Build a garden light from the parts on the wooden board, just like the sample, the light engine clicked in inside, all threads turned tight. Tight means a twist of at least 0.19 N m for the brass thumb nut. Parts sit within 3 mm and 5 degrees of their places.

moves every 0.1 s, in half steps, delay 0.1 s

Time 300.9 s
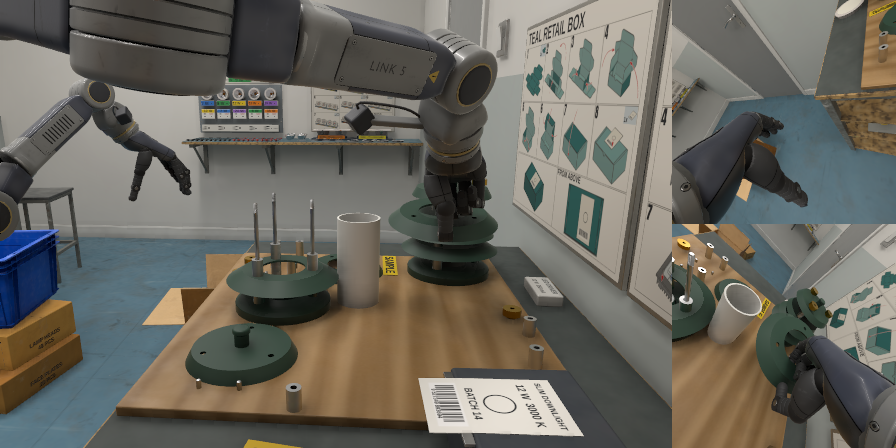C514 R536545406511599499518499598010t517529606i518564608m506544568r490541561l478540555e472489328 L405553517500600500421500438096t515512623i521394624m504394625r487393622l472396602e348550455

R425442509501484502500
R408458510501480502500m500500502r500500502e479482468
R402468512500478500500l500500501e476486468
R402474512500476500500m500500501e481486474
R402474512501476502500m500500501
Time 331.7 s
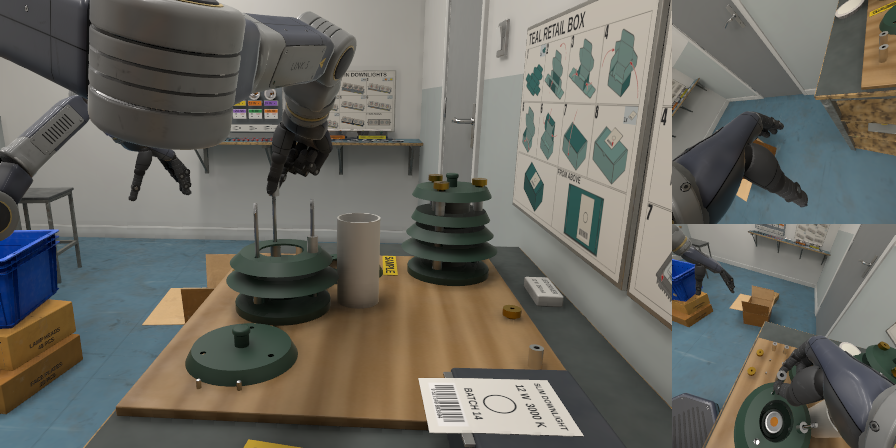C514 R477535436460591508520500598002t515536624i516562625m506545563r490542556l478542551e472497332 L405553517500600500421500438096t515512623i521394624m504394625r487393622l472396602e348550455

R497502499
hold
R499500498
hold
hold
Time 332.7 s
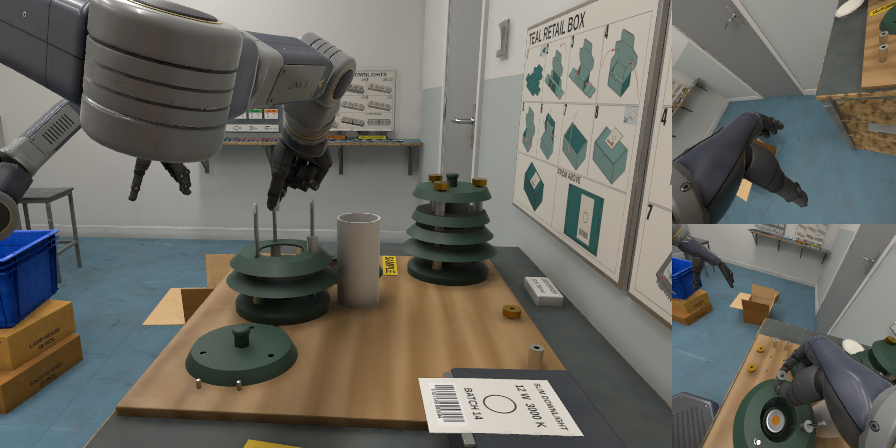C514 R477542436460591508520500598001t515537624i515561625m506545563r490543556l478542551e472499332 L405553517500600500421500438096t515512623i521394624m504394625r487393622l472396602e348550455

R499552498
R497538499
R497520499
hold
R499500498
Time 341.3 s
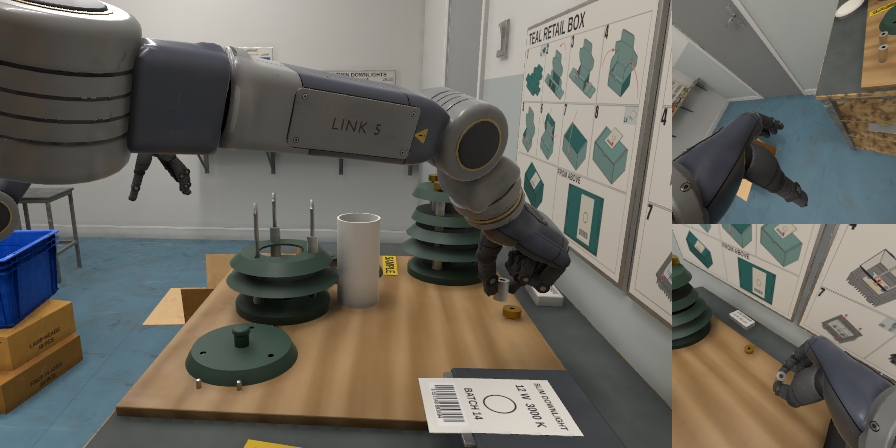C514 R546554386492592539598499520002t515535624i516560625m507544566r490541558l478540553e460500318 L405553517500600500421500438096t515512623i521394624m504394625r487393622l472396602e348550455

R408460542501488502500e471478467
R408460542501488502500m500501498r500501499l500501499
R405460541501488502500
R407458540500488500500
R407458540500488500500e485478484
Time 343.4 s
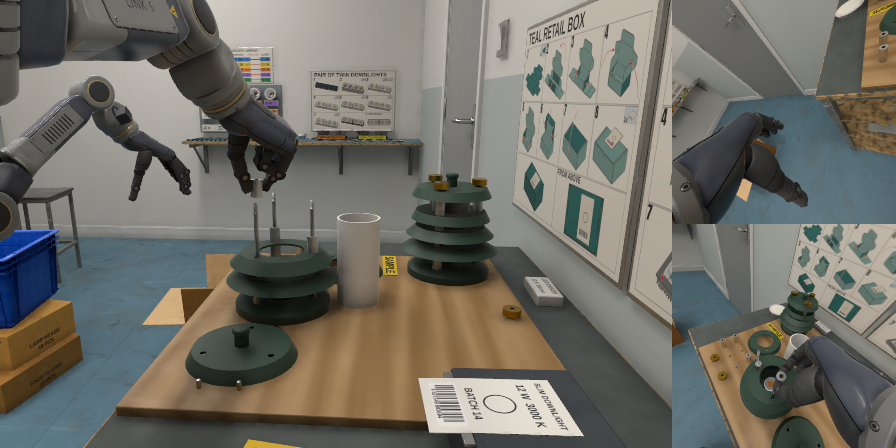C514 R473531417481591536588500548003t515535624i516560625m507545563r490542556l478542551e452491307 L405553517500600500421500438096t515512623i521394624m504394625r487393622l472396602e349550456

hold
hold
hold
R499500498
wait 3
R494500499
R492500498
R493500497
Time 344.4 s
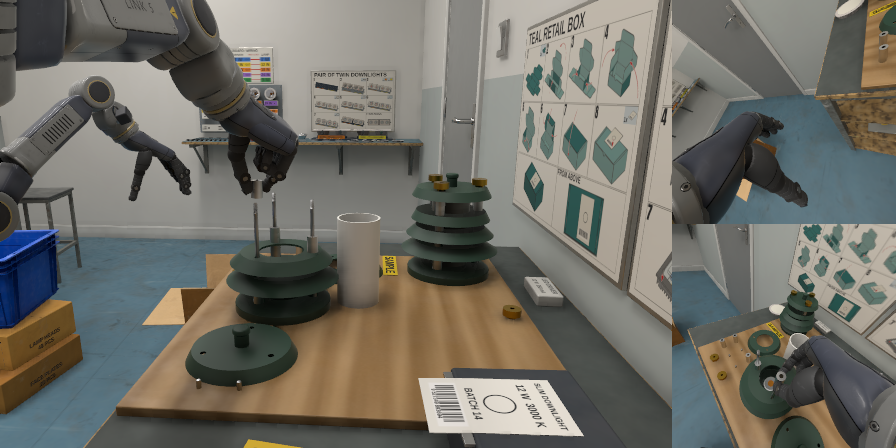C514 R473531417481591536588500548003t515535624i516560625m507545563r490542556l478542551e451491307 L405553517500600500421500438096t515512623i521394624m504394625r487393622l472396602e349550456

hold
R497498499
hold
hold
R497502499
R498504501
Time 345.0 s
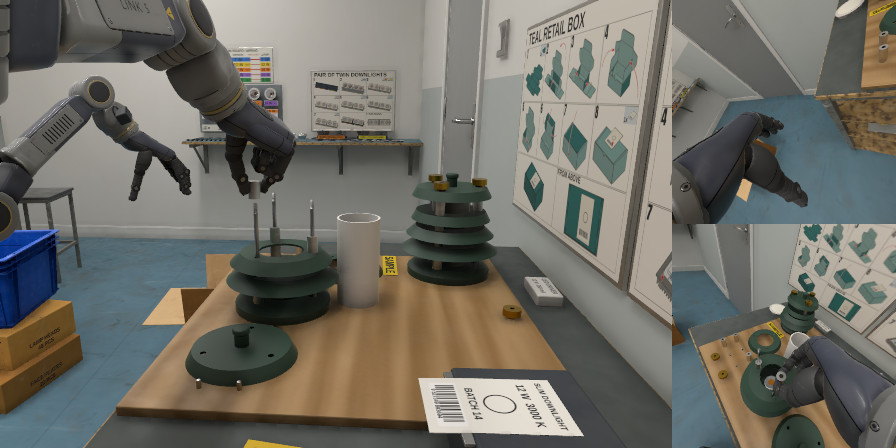C514 R473531416481591536588500548003t515535624i516560625m507545563r490542556l478542551e451491306 L405553517500600500421500438096t515512623i521394624m504394625r487393622l472396602e349550456

R498506501
R497506499
R497508499
R497510499
R497510499
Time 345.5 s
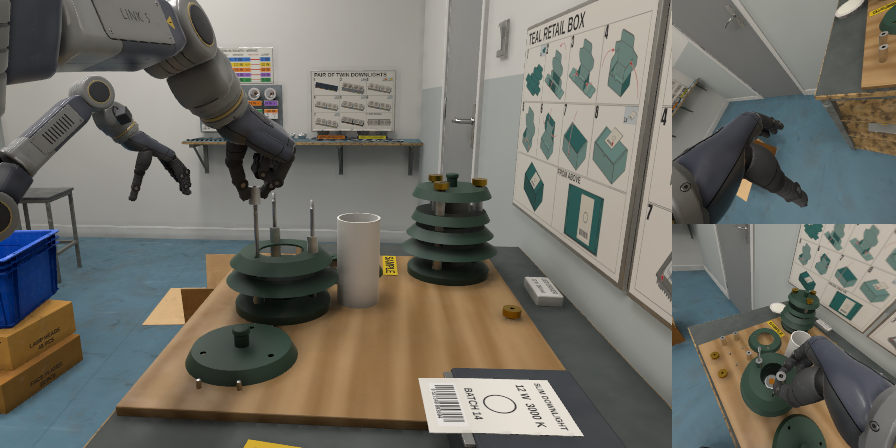C514 R473533416481591536588500548003t515535624i516560625m507545563r490542556l478542551e450493307 L405553517500600500421500438096t515512623i521394624m504394625r487393622l472396602e349550456

R497508499
R497504499
R499502498
hold
hold
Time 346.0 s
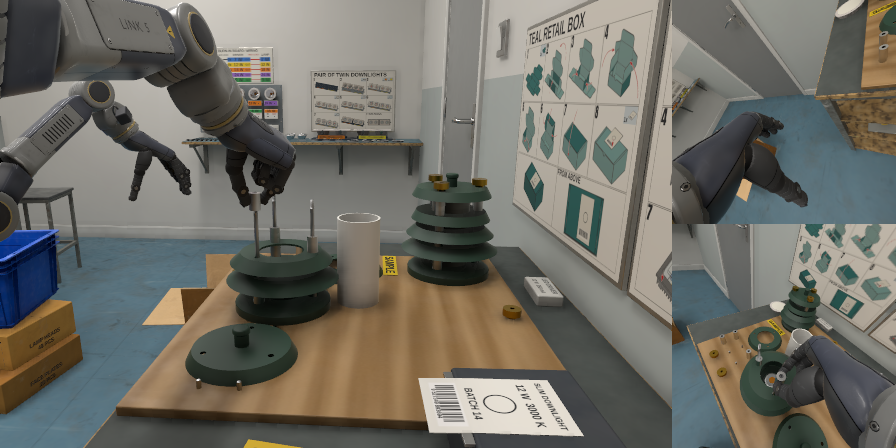C514 R473535416481591536588500548003t515535624i516560625m507545563r490542556l478542551e450494307 L405553517500600500421500438096t515512623i521394624m504394625r487393622l472396602e349550456

hold
R497518499t502517494i503484494m500500501r499501500
R497540499t503522491i504480492
R497558499i504479492e486530504
R497564499m500500499
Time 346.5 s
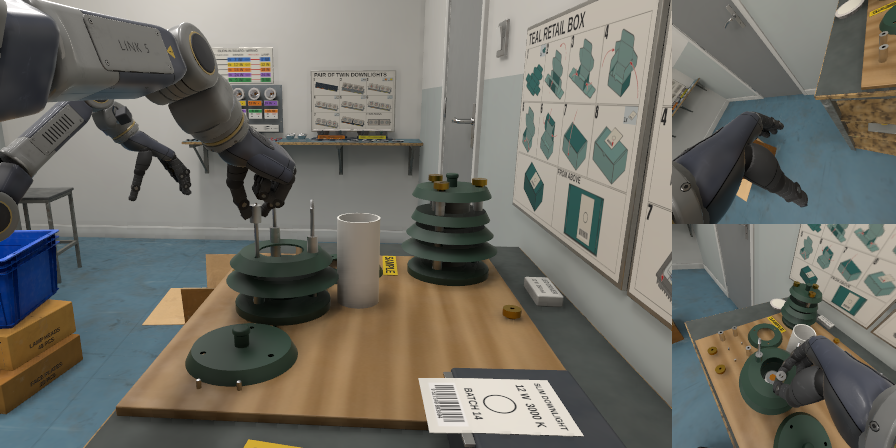C514 R473541416481591536588500548001t516536624i517560625m507545563r490543556l478542551e448497307 L405553517500600500421500438096t515512623i521394624m504394625r487393622l472396602e349550456

R497554499
R497538499i501478491
R497520499
R497508499
hold
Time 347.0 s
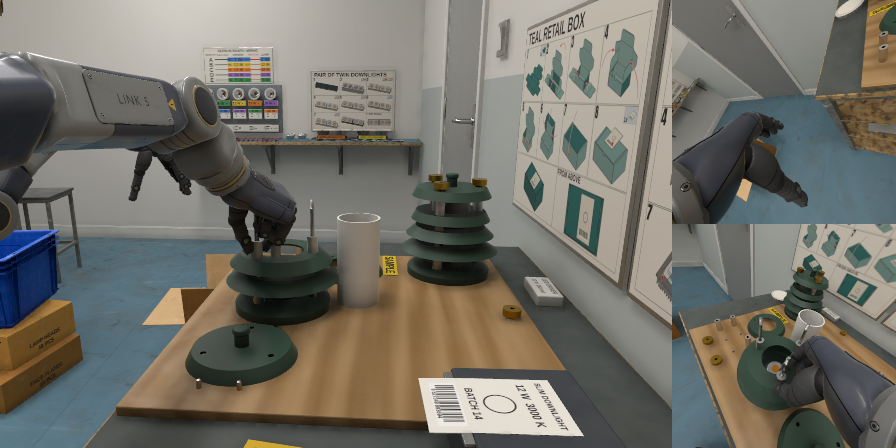C514 R473552416481591536588500548001t516536624i516560625m507545562r489543556l478542551e444504307 L405553517500600500421500438096t515512623i521394624m504394625r487393622l472396602e348550455

hold
hold
Rt501511496i501489496
Rt499500500i500499500
Rt500499500i500501500
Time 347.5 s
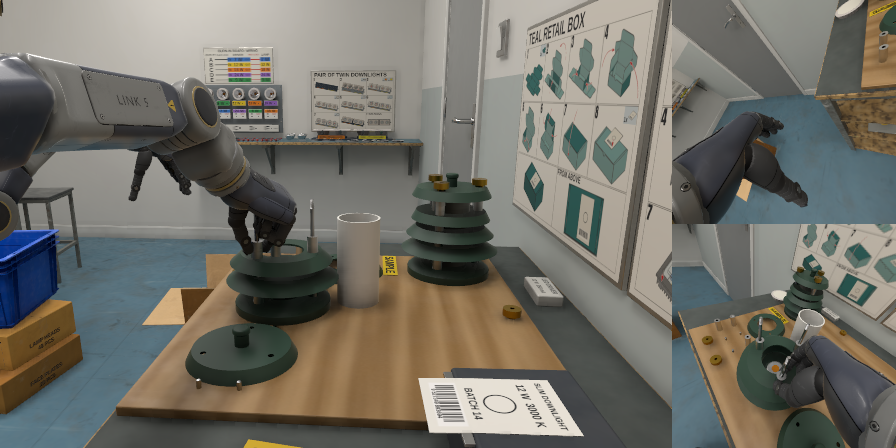C514 R473553416481591536588500548002t516536624i515560625m507545562r489543556l478542551e444504307 L405553517500600500421500438096t515512623i521394624m504394625r487393622l472396602e348550455

Rt500498500i500503500
R498500501t500497500i500504500
Rt500492500i500507500m500500502r500499502l500499501
Ri500505500m500499507r500498504l500500503
Rt499495500m500500507r500499503l500499504
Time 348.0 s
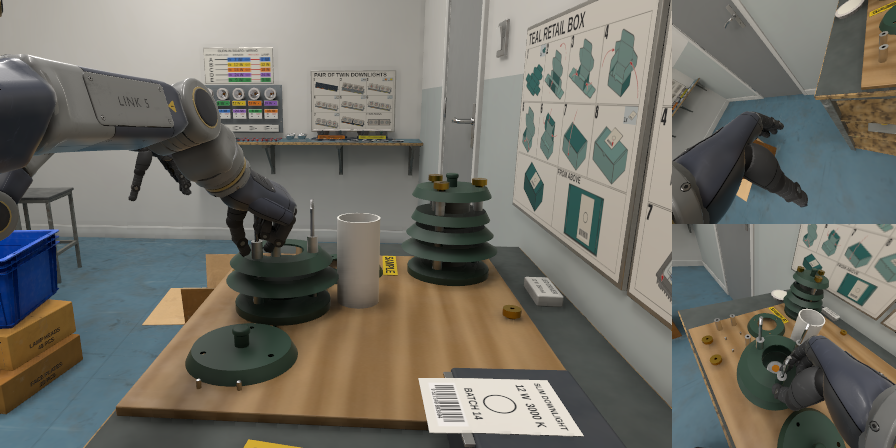C514 R473553416481591536588500548011t516529624i516567626m507545563r490542557l478541552e444504307 L405553517500600500421500438096t515512623i521394624m504394625r487393622l472396602e349550455

Rt499498500m500500506r500499507l501497504
Rm500500505l501498505
R497486499m500499504
R497466499r500500502
R499444498m499500502l501500501
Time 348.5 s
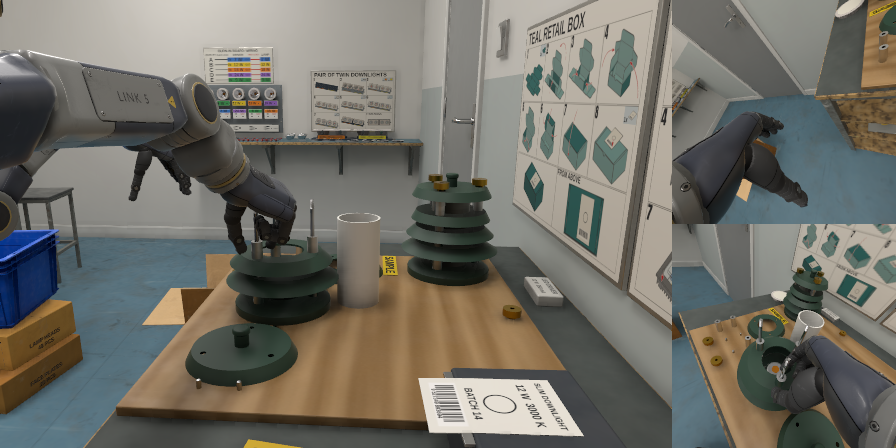C514 R473551416481591536588500548015t515526624i516569625m507543573r490541565l478539558e444504307 L405553517500600500421500438096t515512623i521394624m504394625r487393622l472396602e349550455

R497426499
R496426501e528448498
R497440502e524454501
R498462501e513474501
hold
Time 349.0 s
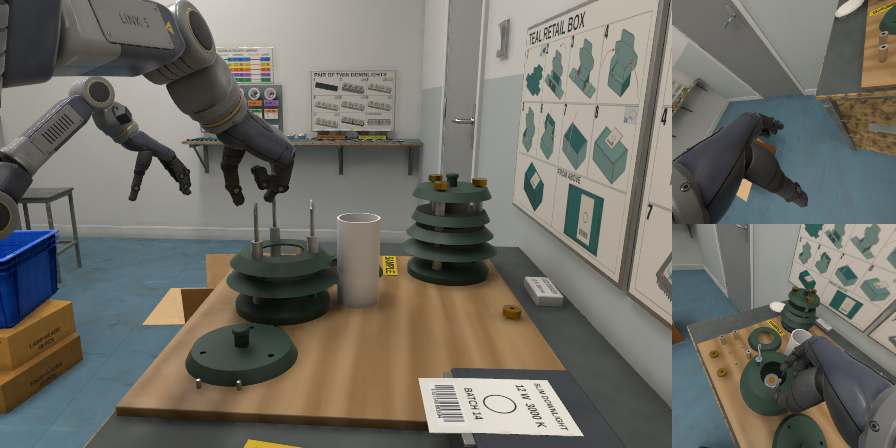C514 R473533416481591536588500548015t515526624i516569626m506543574r490540566l479539559e450493307 L405553517500600500421500438096t515512623i521394624m504394625r487393622l472396602e349550455

hold
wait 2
R497498499i499500500
Rt500495501i499505501
Rt500484502i499517502
Rt500472501i500528500
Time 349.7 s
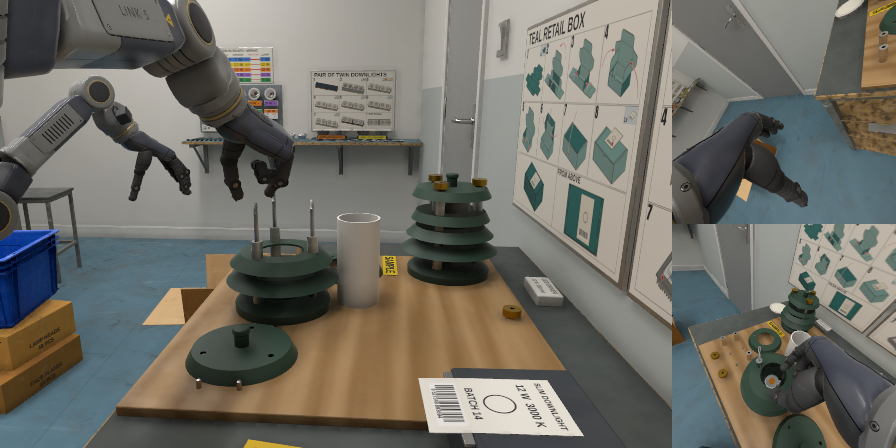C514 R472533416481591536588500548019t515523625i515572626m506544574r490540566l479539559e450492306 L405553517500600500421500438096t515512623i521394624m504394625r487393622l472396602e348550455

Rt500469498i500529497
Rt500477497i500520496
hold
hold
hold
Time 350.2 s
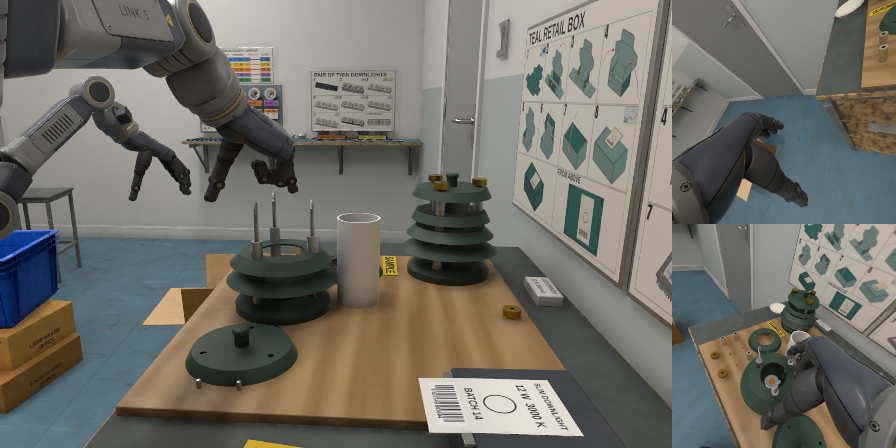C514 R472533416481591536588500548071t515488623i515606624m506544574r490540566l479539559e450492306 L405553517500600500421500438096t515512623i521394624m504394625r487393622l472396602e348550455

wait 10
R498480501t500510501i500489502
R502464506497502499500t500516501i500483499
R509466528491508497500t500514499i500484497
R518478553486516493500t500511494i500488488
R525502570482522490500t501511487i502488485e615476623
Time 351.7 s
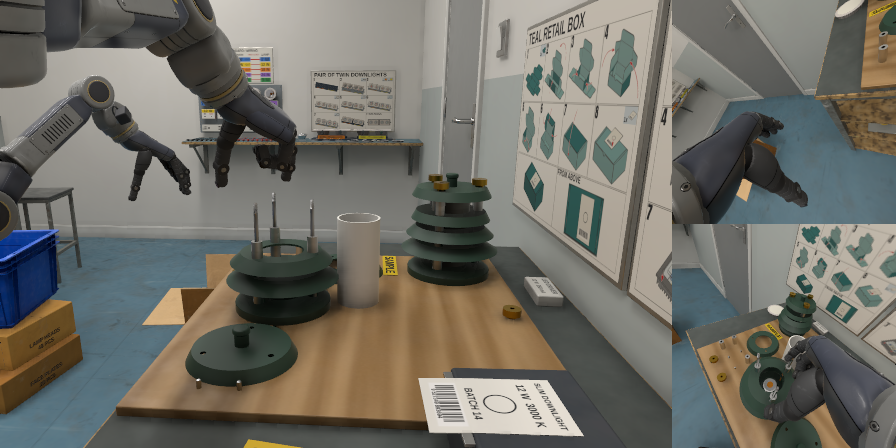C514 R474527419483593534589500545049t515502624i515589623m506544574r490540566l479539559e457488311 L405552517500600500421500438096t515512623i521394624m504394625r487393622l472396602e348550455

R529522577479526490500t501511484i502490487e606478639
R527532578477526491500t501510488i501491494e584486653
R526536576478526493500t500505494i500498498e560492649
R527540573478524493500t500503498i500497500
R526542572477524494500
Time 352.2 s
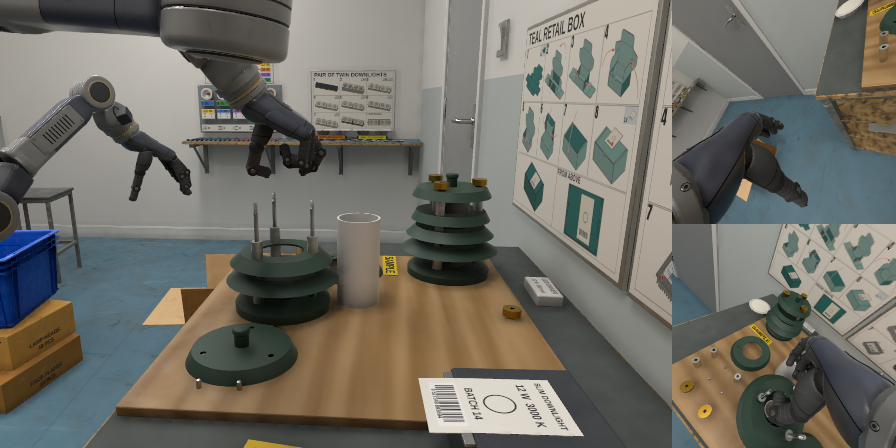C514 R482533439496598517597500523025t516518607i516573608m506544574r490540566l479539559e482484348 L405553517500600500421500438096t515512623i521394624m504394625r487393622l472396602e349550455

R524550568478522495500t500505499i501495499m500500498r500500499l500500499
R524556566481520496500t500501500i500499500m501500500r501500500l500500501
R523562557482518498500t501505499i501495498m500500498r500500499l500500499e485522601
R518570548486516500500t501501500i500501500m500500501r500500501l500500501e479524588
R514576539490514499500t500502500i500498500r499500500e477528570
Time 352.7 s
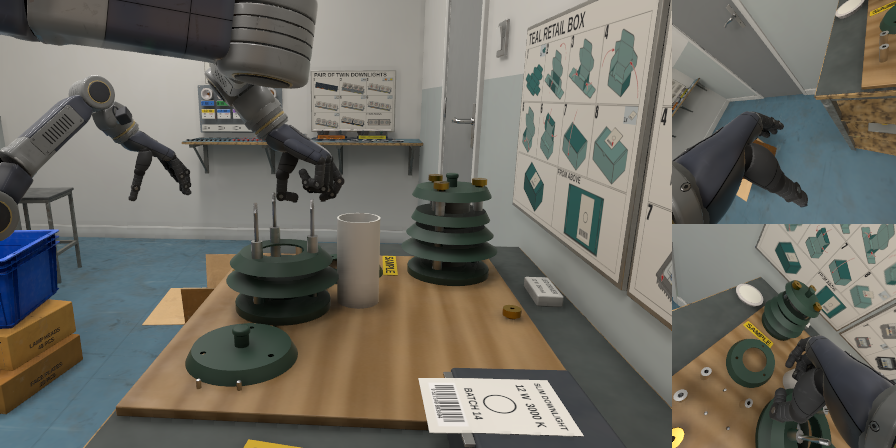C514 R490548457501600497600499503020t516521606i517570607m506544573r490540565l479539559e482488382 L405553518500600500421500438096t515512623i521394624m504394625r487393622l472396602e348550455

R512580528492510498500t500499501i499503501r500500501
R509578518494506499500
R504572509
R501554502500500500500
R499536498
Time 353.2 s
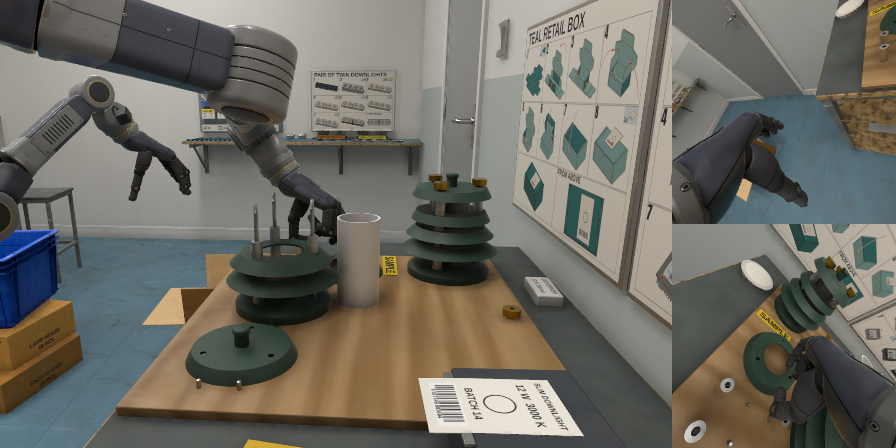C514 R493569464500599489600499494020t517522607i517571607m506544574r490540566l478539560e476497395 L405553518500600500421500438096t515512623i521394624m504394625r487393622l472396602e348550455

R499518498
R499506498
Re501494504
R499500498
hold
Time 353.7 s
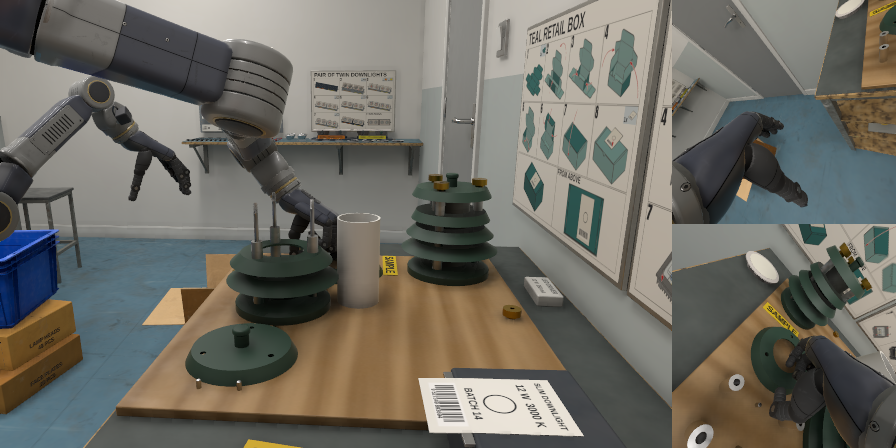C514 R493575464500599489600499494020t517522607i517572607m506544574r490540566l478539560e475500396 L405553517500600500421500438096t515512623i521394624m504394625r487393622l472396602e348550455

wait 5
R501498497
hold
hold
hold
R498512497
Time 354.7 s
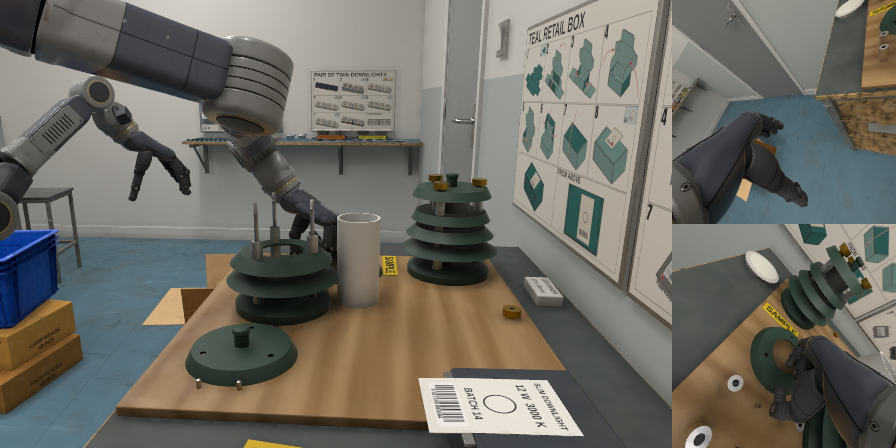C514 R493575464500599489600499494020t517522607i517572607m506544574r490540566l478539560e475499396 L405553517500600500421500438096t515512623i521394624m504394625r487393622l472396602e348550455

R498526497
R498528497
R499522498
R499512498
hold
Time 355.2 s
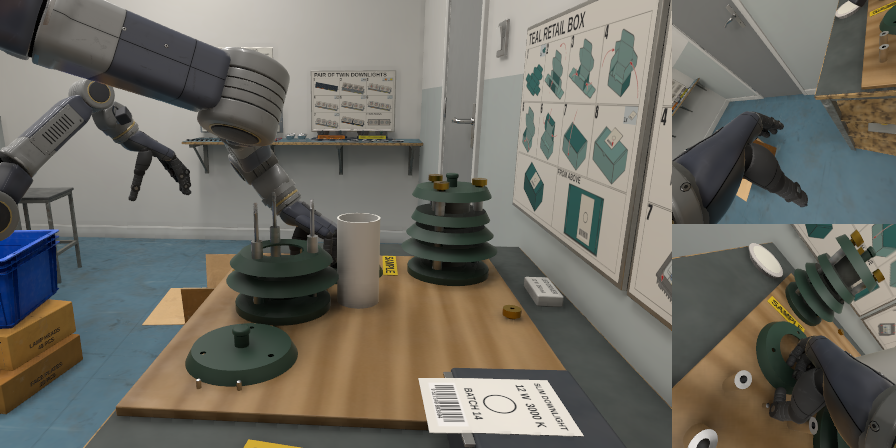C514 R493580464500599489600499494020t517522606i517571607m506544574r490540566l478539560e473502397 L404553517500600500421500438096t515512623i521394624m504394625r487393622l472396602e348550455

hold
Rt500504500i500497501
Rt501512500i501489501
hold
R499506498500500500500t501500499i501494500
Rt501501498i500501498m500500499r500500499l500500499
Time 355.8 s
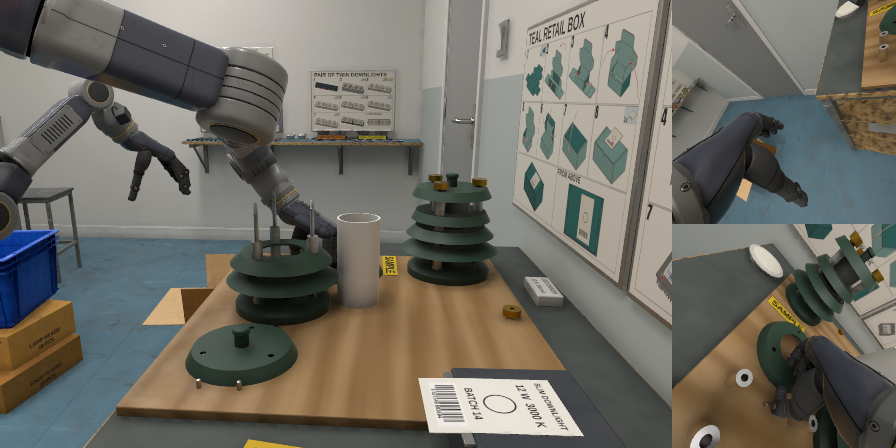C514 R493580464501599490600499495014t516525608i517565608m506544574r490540566l478539560e473502397 L404553517500600500421500438096t515512623i521394624m504394625r487393622l472396602e348550455

Rt501503498i500500498m500500497r500500497l501500498
R499504498t501508498i500498499l501500497
Rt501507499i500496499m500500497r500500497
R503502498i501494499m500500497r500500497l501500497
Rt501503500i500497500m500500497r500500497
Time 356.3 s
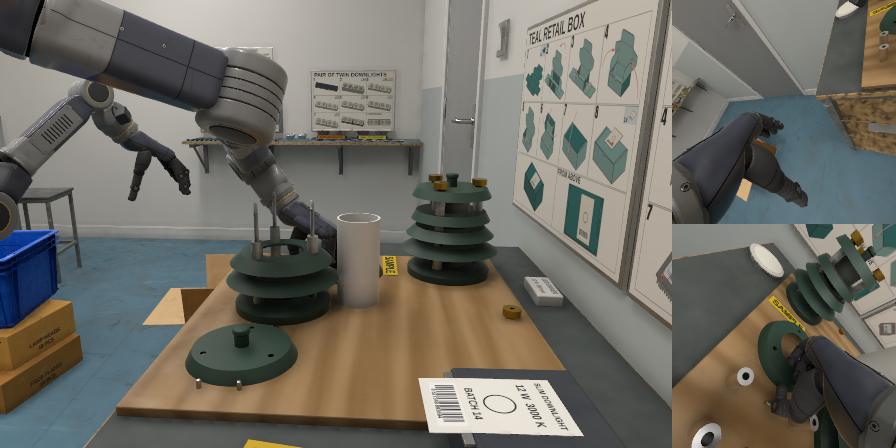C514 R492580464500599490600499495013t516526606i518566607m506544571r490540563l479539557e473503397 L404553517500600500421500438096t515512623i521394624m504394625r487393622l472396602e348550455

R505500497
Rt501503499r500501499l500501500
R503500498
hold
hold
hold
R505498497
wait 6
R505496497
hold
hold
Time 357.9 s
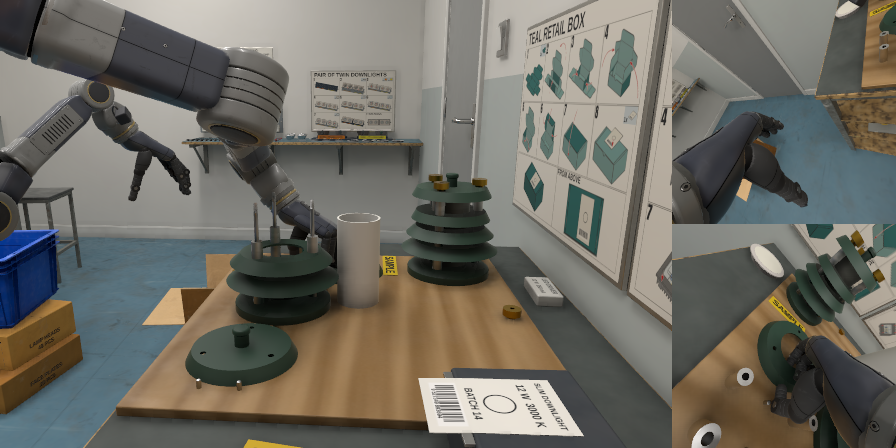C514 R492580464500599490600500495013t517527607i517565607m506544568r490541561l479540555e473503396 L404553518500600500421500438096t515512623i521394624m504394625r487393622l472396602e348550455

hold
Rm500500501r500500501
Rl500500501
hold
R505500497m500500501
Rr500500501
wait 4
R504498495
hold
hold
hold
Ri500499499m500500501
Rt500499500i500502500m500500502r500499502l500500502
Rt500496501i500505500m500500504r500499503l500499503
R505498497t500495501i499506500m500500504
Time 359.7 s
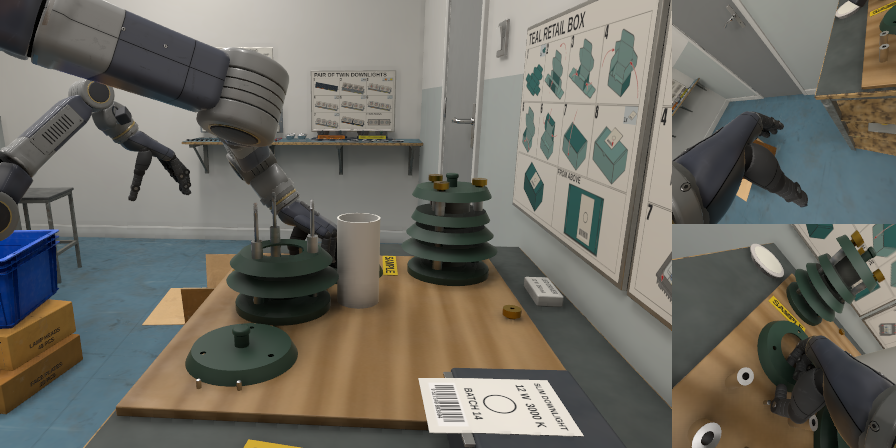C514 R492580464500599490600499495013t517526607i518566607m506543571r490540563l479540557e473503396 L404553518500600500421500438096t515512623i521394624m504394625r487393622l472396602e348550455

Rt500496500i499506500r500500502
Rt499497499i499502500
R497488499
R497468499t500500499
R499456498t500501500e511476498
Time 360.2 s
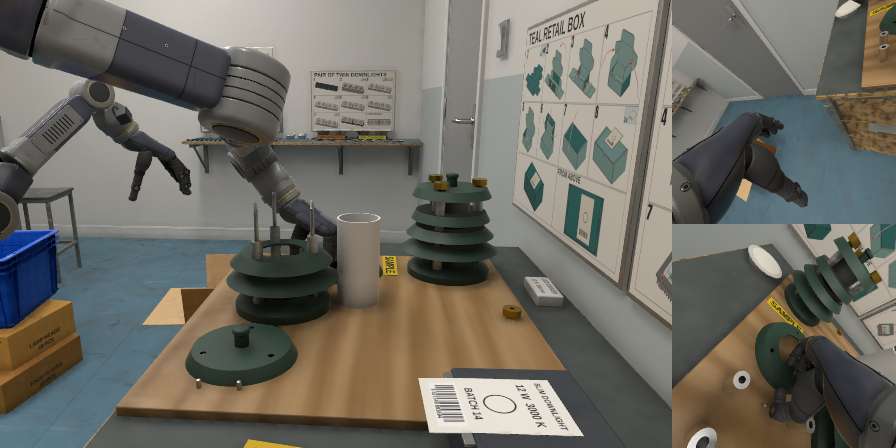C514 R493578464501599489600499494022t516521606i517572607m506543574r490540566l478539559e474502396 L405553518500600500421500438096t515512623i521394624m504394625r487393622l472396602e348550455

R499458498e510474501
hold
R498508501
R497520499
R499512498
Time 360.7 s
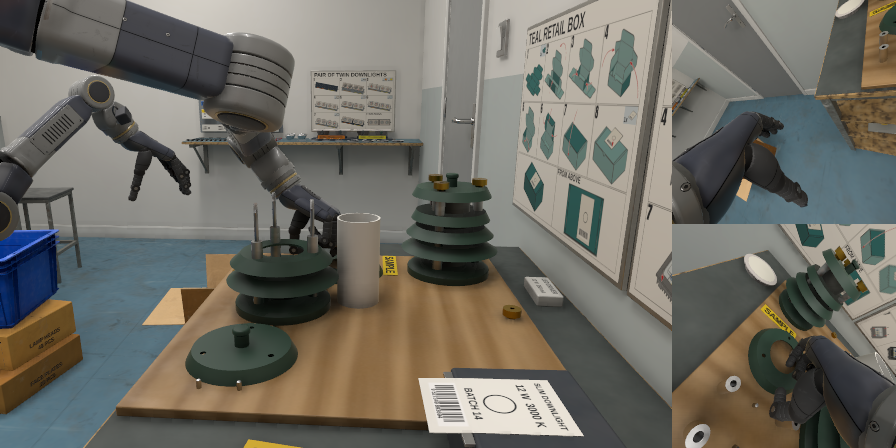C514 R493574464500599489600499494021t517522606i517572607m506543574r490540566l478539559e475499396 L405553517500600500421500438096t515512623i521394624m504394625r487393622l472396602e348550455

R499504498
hold
hold
hold
R499512498
R501526497
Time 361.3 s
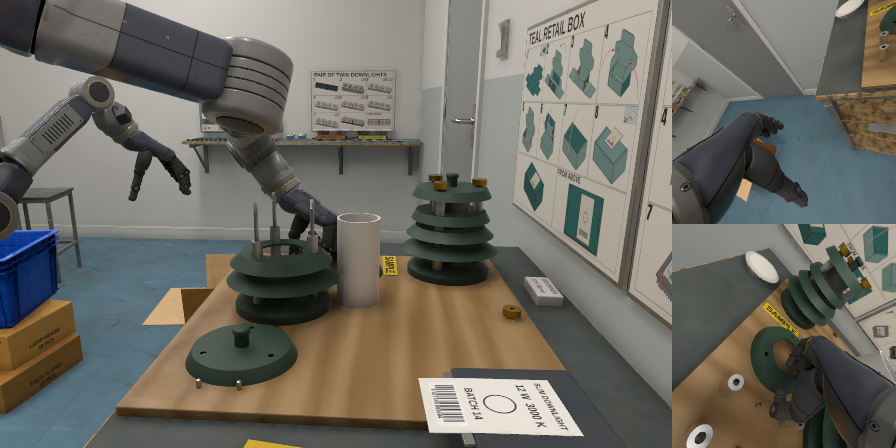C514 R493575464501599490600499494021t517522606i517572607m506543574r490540566l478539559e475500396 L405553517500600500421500438096t515512623i521394624m504394625r487393622l472396602e348550455

R501528497
R499522498
R499512498
hold
Ri500500501
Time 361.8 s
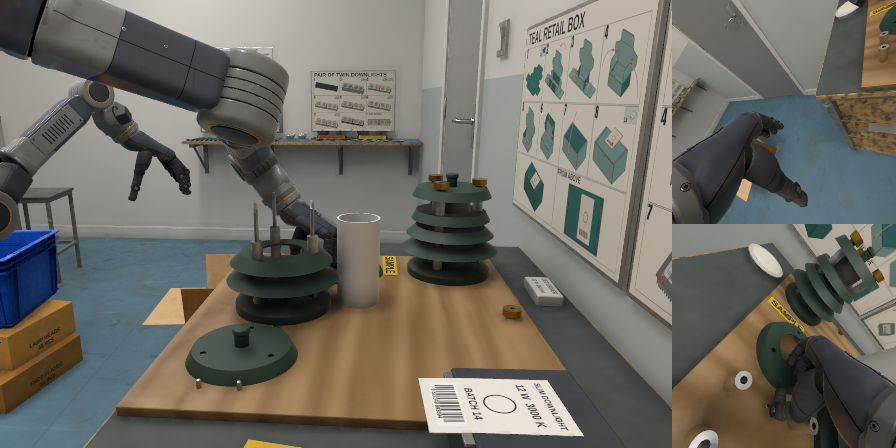C514 R493580464501599490600499494021t517522606i517572607m506543574r490540566l478539559e473503397 L404553517500600500421500438096t515512623i521394624m504394625r487393622l472396602e348550455

hold
Rt500504500i500497501
Rt501512500i501489501
R497506499
Rt501500500i501494501
Rt501501499i500501499m500500499r500500499
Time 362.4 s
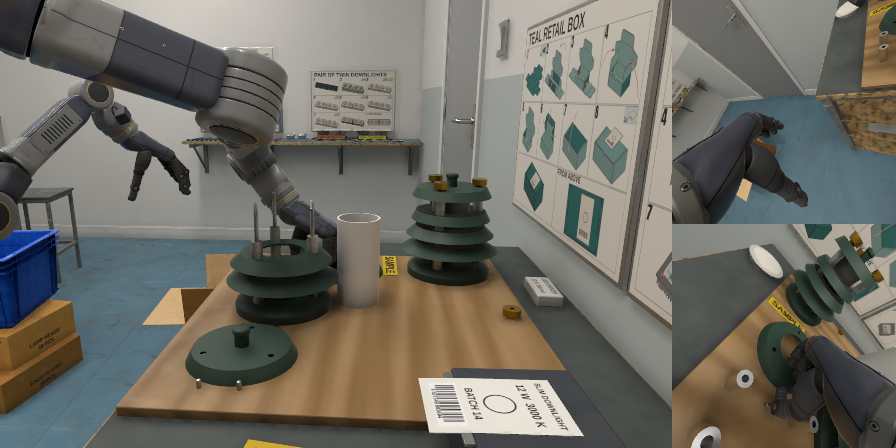C514 R493580464501599490600499494014t516525607i517565608m506543574r490540566l478539559e473503397 L404553517500600500421500438096t515512623i521394624m504394625r487393622l472396602e348550455

Rt501503498i500500498m500500497r500500497l501501498
Rt501508498i500498499
R501504497i501496499m500500497r500500497l501500497
R503502498t502506499i501494499m500500497r500500497l500500498
Rt501504499i500497499m500500497l500500498
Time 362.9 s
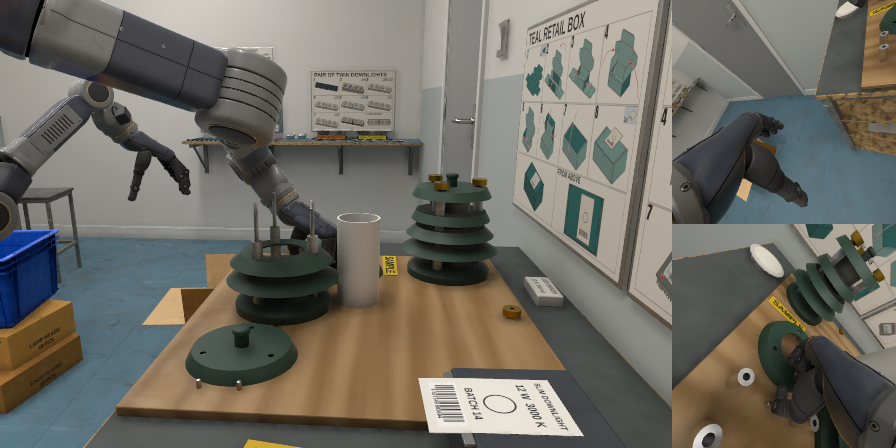C514 R492580464500599490600499495013t516526606i518566607m506543571r491540563l479539556e473503397 L404553517500600500421500438096t515512623i521394624m504394625r487393622l472396602e349550455

hold
R503500498i500498500r499501499l500501499
hold
R505500497
hold
hold
hold
R505500497
hold
R505498497
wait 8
Rm500500501r500500501l500499501
hold
hold
Rm500500501r500500501l501500501
R505500497
hold
hold
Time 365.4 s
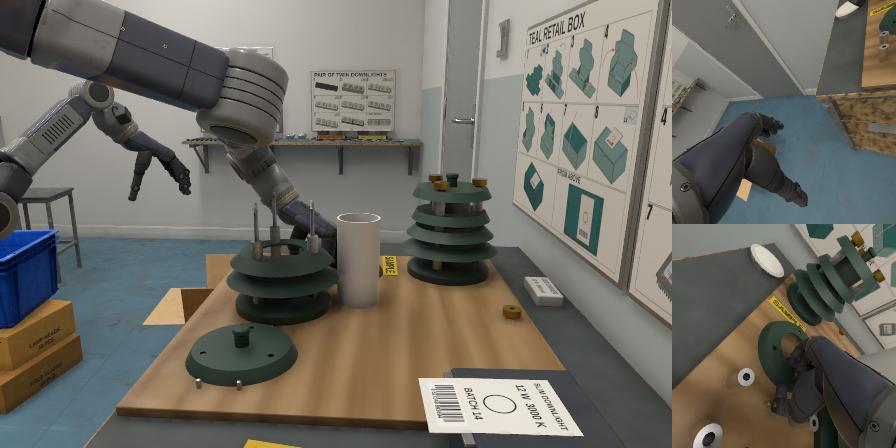C514 R492580464500599490600499495012t517527607i517565607m506543570r490541562l479540556e473503397 L404553518500600500421500438096t515512623i521394624m504394625r487393622l472396602e348550455

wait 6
Rt501502499i500498499r500500501
Rt501499500i500502500m500500502r500500502l500500502
Rt500496501i499505500m500500504
Rt500495501i499506500r500500502
R502498496i499506501r500500502l500500502
Rt500497500i499504501
R498488497
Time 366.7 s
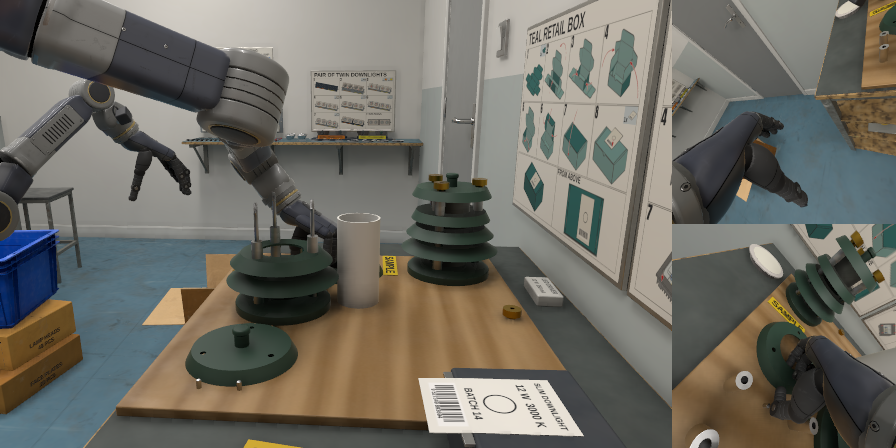C514 R493580464500599490600499494019t517523607i517571607m506543574r490541565l478540558e473503397 L405553518500600500421500438096t515512623i521394624m504394625r487393622l472396602e349550455

R499470498t500498499l501499500
R500458500t500500499i500499500e509476499
R499456498t500501500e510474501
hold
R499506498
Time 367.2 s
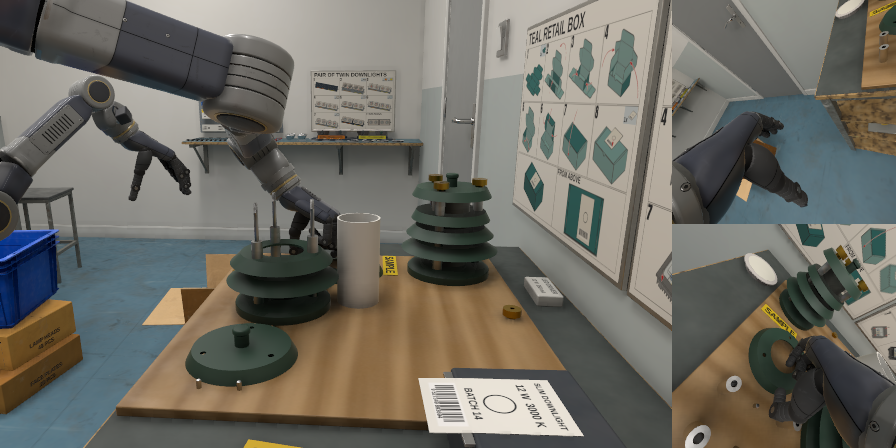C514 R493572464501599490600499494021t517521606i517572608m506543574r490541566l479539559e475498396 L405553517500600500421500438096t515512623i521394624m504394625r487393622l472396602e348550455

R499520498
R499514498
hold
R497500499
hold
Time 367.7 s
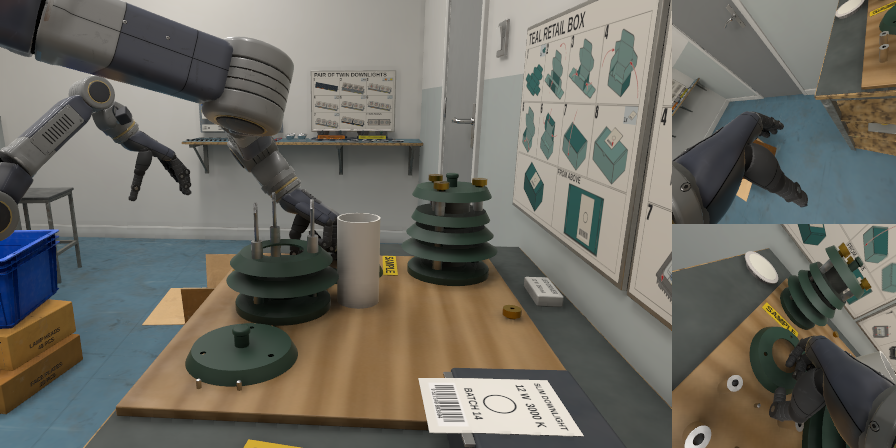C514 R493575464501599489600499494020t517522607i517572608m506543574r490541566l479539559e475500396 L405553518500600500421500438096t515512623i521394624m504394625r487393622l472396602e348550455

R499500498
hold
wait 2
R500512500500502500500
R498526501500504500500
R498528501
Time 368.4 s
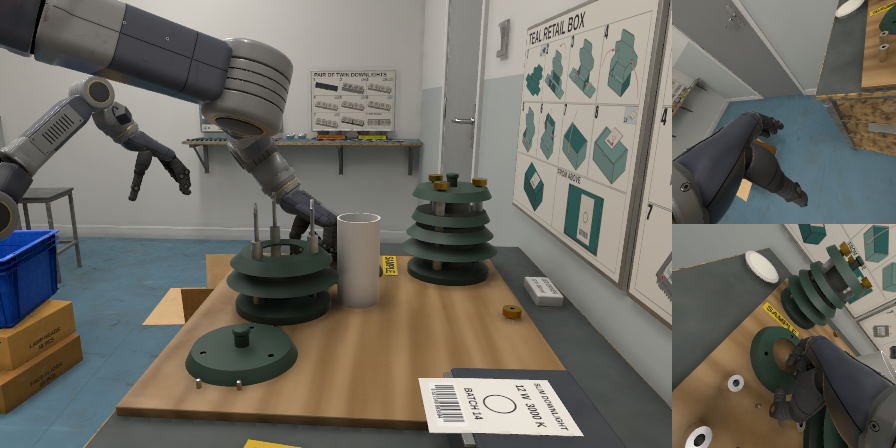C514 R493576464500599489600499494020t517522607i517572608m506543574r490541566l479539559e474500396 L405553517500600500421500438096t515512623i521394624m504394625r487393622l472396602e348550455

R499522498
hold
hold
R499506498
hold
hold
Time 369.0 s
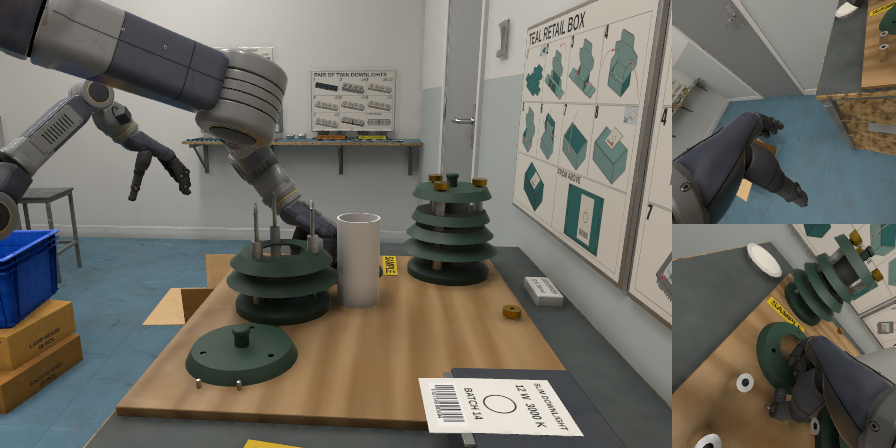C514 R493580464501599490600499493020t517522606i517571607m506543574r490541566l479539559e473503397 L404553517500600500421500438096t515512623i521394624m504394625r487393622l472396602e348550455

Rt500503500i500496501
Rt501511500i501489501
hold
Rt500500499i500496500
Rt501502498i500501498m500500499r500500499
Rt501503498m500500497r500500497l500501498
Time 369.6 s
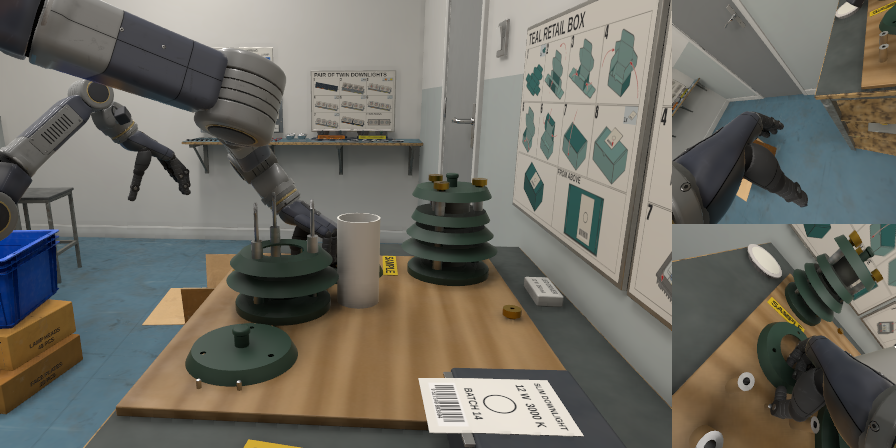C514 R493580464501599490600499493015t516524607i518565607m506543574r490541566l479539559e473503398 L404553517500600500421500438096t515512623i521394624m504394625r487393622l472396602e348550455

Rt501507499i500498499l500500497
R502502496i500496500m500500497r500500497
Rt501505499i501494499m500500497r500500497l501500498
R505500497t501504499i500497499m500500497l501501498
Rt501503500i500498500r500501498l500501498
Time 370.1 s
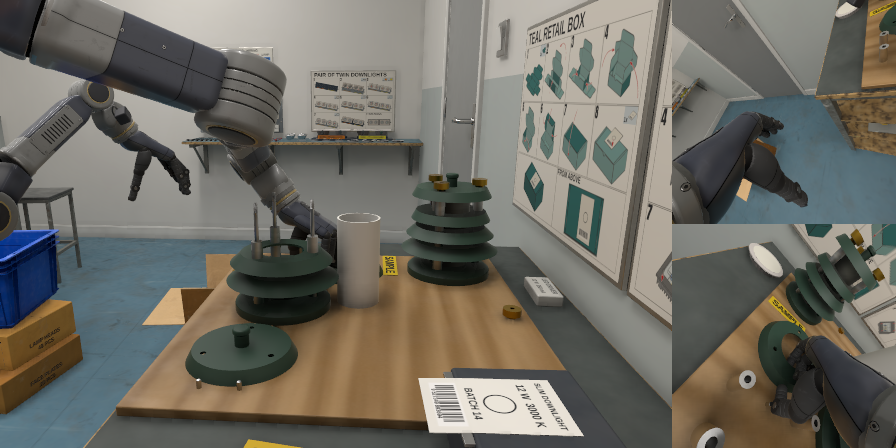C514 R492580464500599490600499493013t516526606i518565607m506543569r490540561l479539556e473503397 L404553518500600500421500438096t515512623i521394624m504394625r487393622l472396602e348550455

Rt501503499r500501499
R505500497
hold
R505500497
hold
hold
hold
R505498497
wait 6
R505496497
hold
hold
hold
Rm500500501r500500501l500500501
Rm500500502r500500502
R504498495l501500502
hold
R505500497
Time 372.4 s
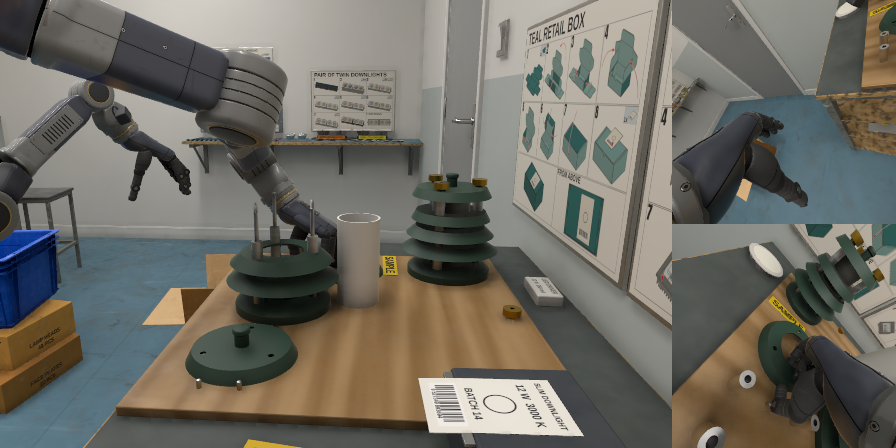C514 R492580464500599490600499493012t517527606i517566607m506543570r490541562l479540556e473503397 L404553518500600500421500438096t515512623i521394624m504394625r487393622l472396602e348550455

hold
hold
hold
hold
R504498495
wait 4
R502498496
R499498496
R498498497
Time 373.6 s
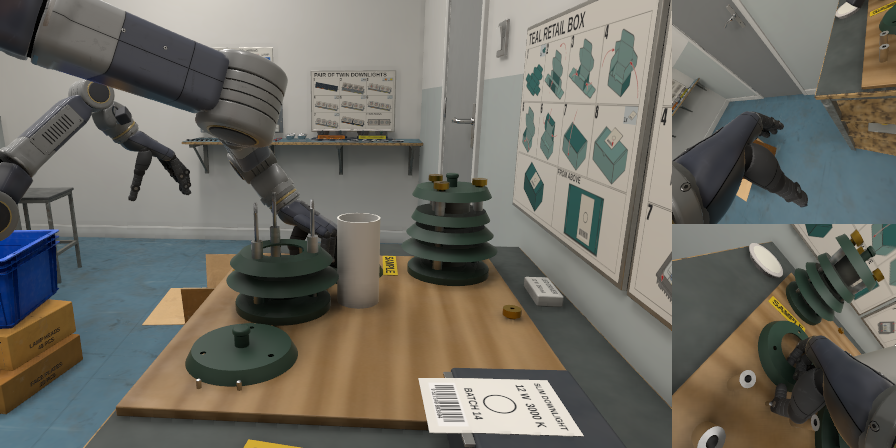C514 R492580464500599490600499493012t517527606i517566607m506543570r490541562l479540556e473503397 L404553518500600500421500438096t515512623i521394624m504394625r487393622l472396602e348550455

R498498497
R496498498m500500499r500500499l500500499
R496498498t500502500i501496499
R494498499t500503500
Ri500496499
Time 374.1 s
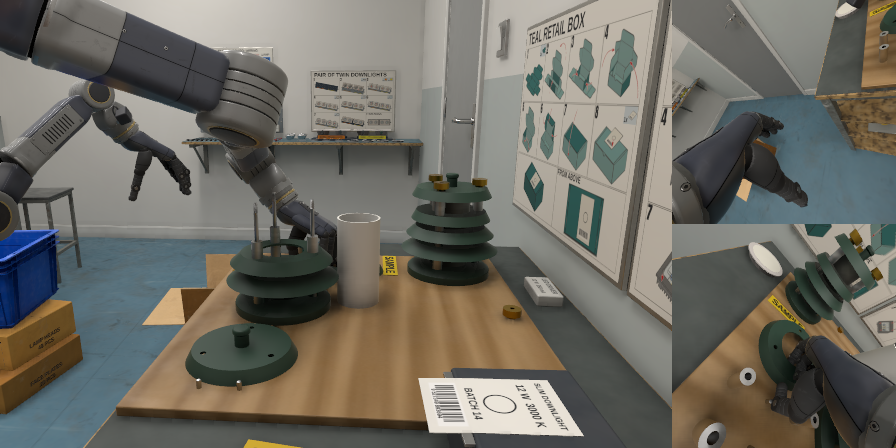C514 R492580464500599489600499493010t517529606i518564607m506543569r490541561l479540556e473503397 L405553517500600500421500438096t515512623i521394624m504394625r487393622l472396602e348550455

Rt500503499i500497499m500500499r500500499l500500499
Rt500503499i500497499m500501498r500501498l500501498
Rt500503499m500501498
Ri500497499m500501498r499501498
Rt500503499m500500498l500500499
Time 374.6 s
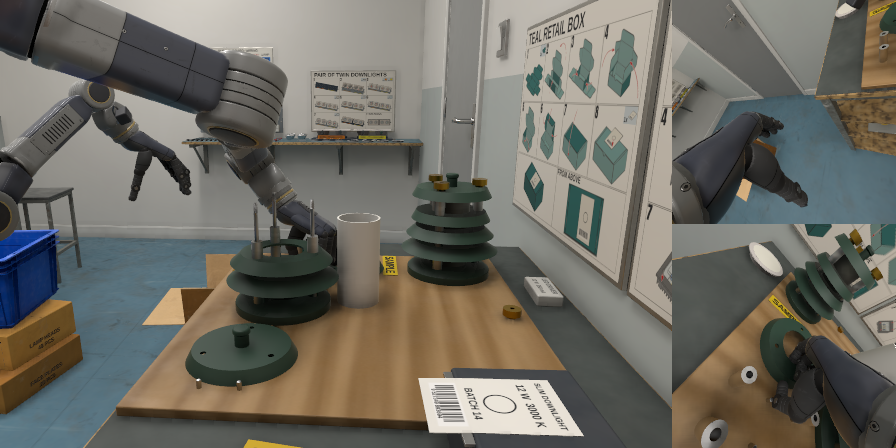C514 R491580464500599489600499493006t517532605i518562607m506544567r490542559l478541554e473503397 L405553517500600500421500438096t515512623i521394624m504394625r487393622l472396602e348550455

R499496498i500497500e501492504
R499480498
R499462498t501503500i501497499
R499448498i501497499
R499436498
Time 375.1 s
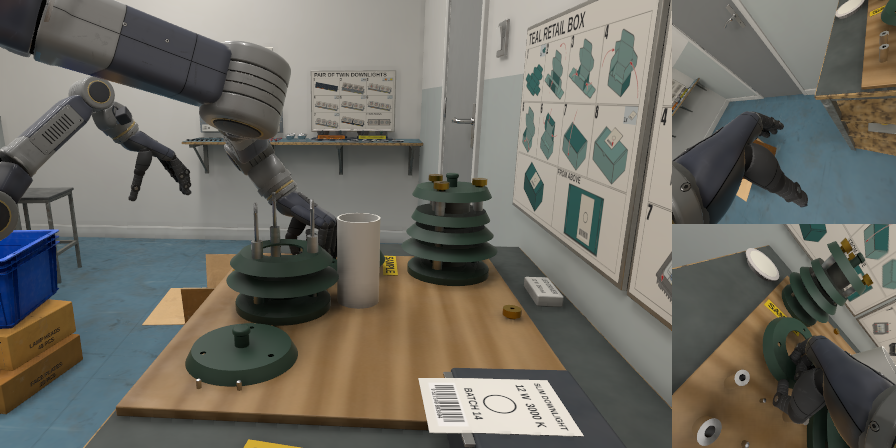C514 R491575464500599490600499493003t518534605i519559607m506544565r490542558l478541553e474501397 L405553518500600500421500438096t515512623i521394624m504394625r487393622l472396602e348550455

R496418493t500503499i500497499e518458491
R491402487499502498500t500504499i500496499e519450490
R483398475499506498500i500496498e518454483
R475400466500506500500t500505498i501495498e518456476
R467408454500508500500t500506498i501495498r500500499e517456472
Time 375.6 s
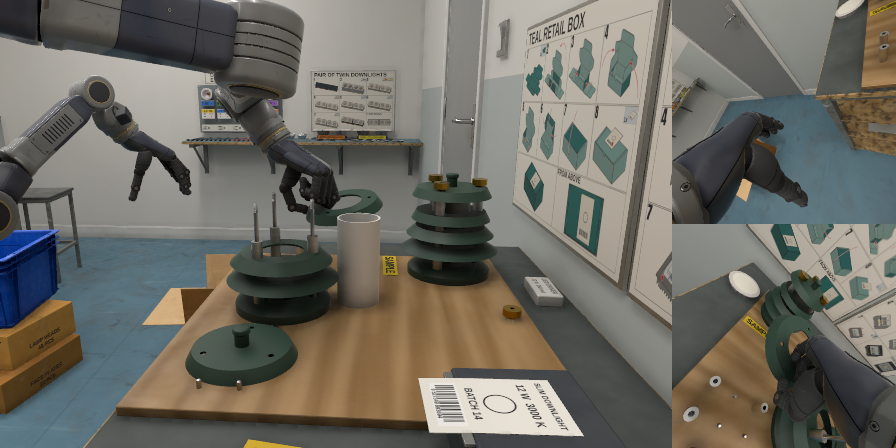C514 R489550460501599490599498490000t518536605i519557607m506544565r490542558l478541553e479490393 L405553518500600500421500438096t515512623i521394624m504394625r487393622l472396602e348550455

R460416443498510501500t500504498i501496499m500501499r500501498l500501499e516438473
R453426435498512501500t500502499i500498500m500501498e514420474
R448436429498514501500t500501500i500499500m500500499r500500499e507412474
R444448422498516501500t500500501m500499501r500499501l501499501e500408474
R443464420498516501500i500500501m500499503r500499502l501499502e494410473
